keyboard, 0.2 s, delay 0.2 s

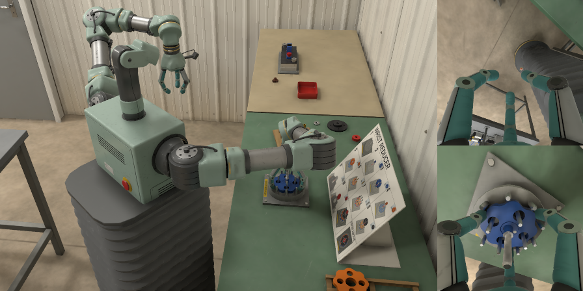R 219 1054 1209, 0 100 0, -13 0 -99, 93, tips 0 -52 146, 48 26 147, -49 27 146. L -191 770 1445, 0 100 0, 82 0 -57, 45, tips 0 31 147, 27 -15 147, -27 -15 147. Base. Camera 1965, -2 59 81, 100 4 0

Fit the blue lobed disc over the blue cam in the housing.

R> z14 thumb 0 -5 0 index 1 1 0 middle -1 1 0 L> x1
